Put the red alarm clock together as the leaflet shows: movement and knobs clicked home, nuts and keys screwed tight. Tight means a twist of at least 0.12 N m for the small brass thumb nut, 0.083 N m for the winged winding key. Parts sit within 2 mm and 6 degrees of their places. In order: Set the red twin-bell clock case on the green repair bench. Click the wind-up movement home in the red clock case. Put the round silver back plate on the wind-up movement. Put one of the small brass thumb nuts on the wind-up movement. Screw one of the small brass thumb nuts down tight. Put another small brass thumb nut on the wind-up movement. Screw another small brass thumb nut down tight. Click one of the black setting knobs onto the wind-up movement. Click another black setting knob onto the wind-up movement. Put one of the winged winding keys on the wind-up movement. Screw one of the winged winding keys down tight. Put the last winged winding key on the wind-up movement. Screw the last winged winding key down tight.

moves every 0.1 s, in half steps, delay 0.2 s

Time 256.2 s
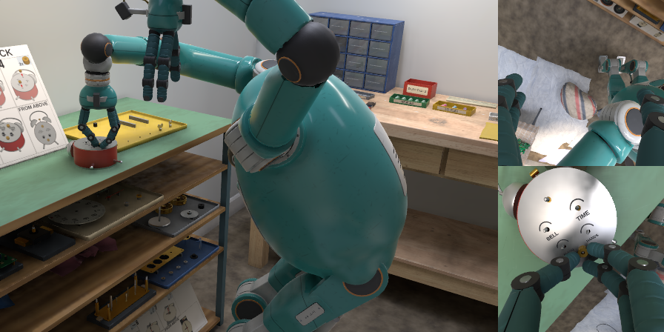C521 R415622601500600500599500514003t500491646i512515647m488506647e447576667 L469556498499600500511500599126t500575645i512426647m488426647e527535466

Rt500532477i500471485m500477485
Rt500527481i500473486m500481488
Ri500477489
Rt500525482i500476488
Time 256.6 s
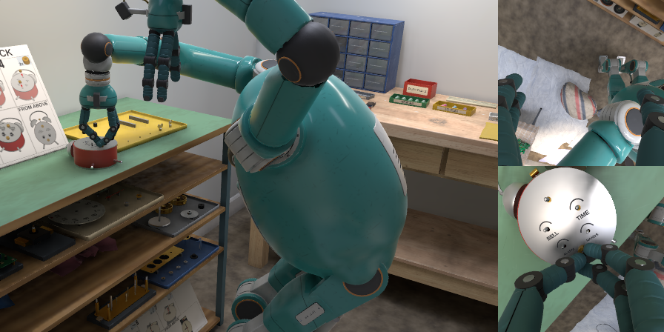C521 R415621601500600500599500514000t500497643i512511645m488500643e447576667 L470556498499600500511500599126t500575645i512426647m488426647e527535466

Rt500526481
R500506500i500475487m500482489
R500510500
R500516500
R500522500
R498528500500504500500
R498528502500520500500
R498528502498536498500
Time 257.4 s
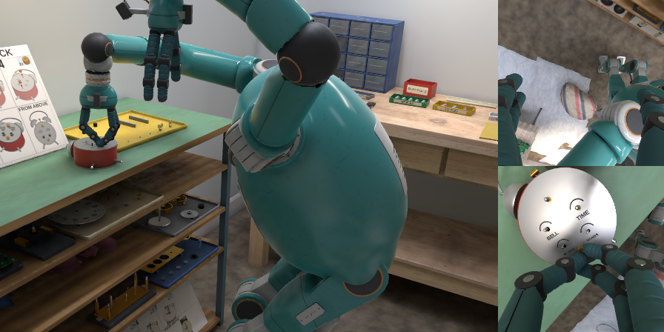C521 R415622601499600500599501513000t500498642i512511645m488499643e447576667 L470556498499600500511500599126t500575645i512426647m488426647e527535466

R498528502498546498500e501506506
R498528502500546498500
R497528504500528498500
hold
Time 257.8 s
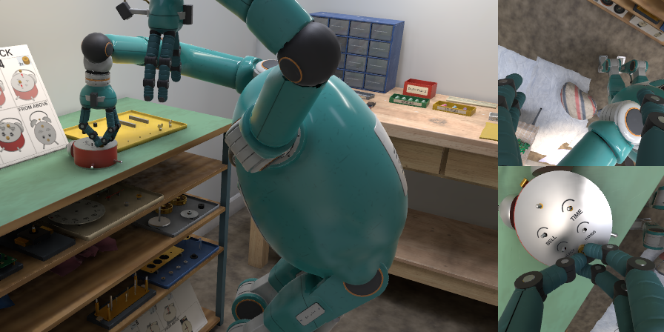C521 R415622601499600500599501488000t500498642i512511645m488499643e447575667 L470556498499600500511500599126t500575645i512426647m488426647e527535466

R499528504500504498500
hold
hold
R497528504500522498500
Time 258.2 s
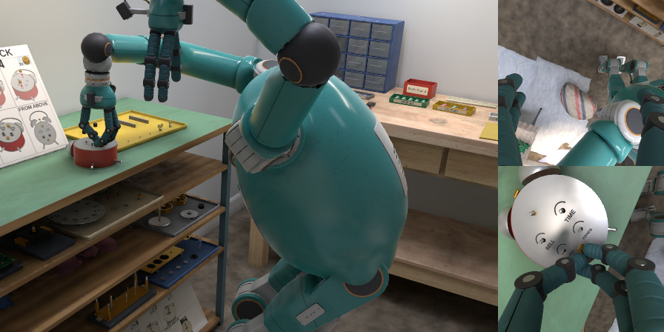C521 R415622601499600500598501480000t500498642i512511644m488499643e447575667 L470556498499600500511500599126t500575645i512426647m488426647e527535466

R497528504500540498500
R497528504500530498500
R499528506500512498500
hold
